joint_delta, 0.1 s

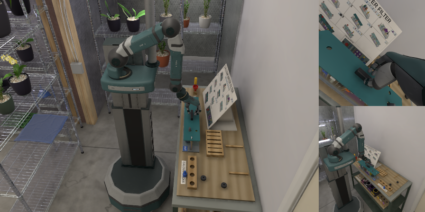R joints -90 53 129 -38 -2, 46 429 152, 2 -2 -100, -3 100 -2, 21, tips 15 29 124, 21 65 125, 4 65 125. Torso joints 880. Base. Camera 1314 383 1236, -77 -10 -63, -10 99 -3

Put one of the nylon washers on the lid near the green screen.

R500483509509500501t500500500i500500500m500499500 B500500500
